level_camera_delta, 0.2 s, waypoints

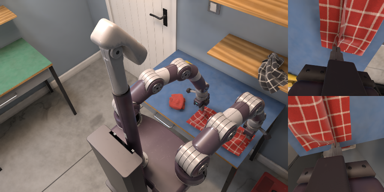R 489 1245 708, 7 100 6, 71 -10 70, 2. L 254 1247 930, 9 100 5, -72 10 -69, 2. Base. Camera 2066, -7 76 65, 100 9 0

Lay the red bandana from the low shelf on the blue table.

R515519513502500498498 L514519512502501498498
